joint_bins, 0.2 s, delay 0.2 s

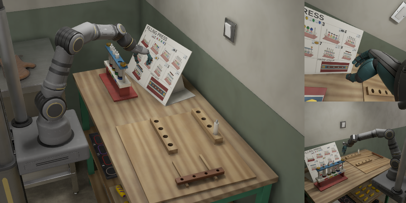R joints -9 19 28 93 -47 45 91, 534 249 229, 12 26 -96, 91 -42 0, 33, tips 13 16 105, 18 63 105, 4 62 105. Torso joints 581. Base. Camera -33 -1346 1085, 30 79 -54, 93 -36 0

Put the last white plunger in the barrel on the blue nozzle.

148 131 128 129 128 117 122 107 128 128 128 128 128 128 128 128 128 128 128 128 128
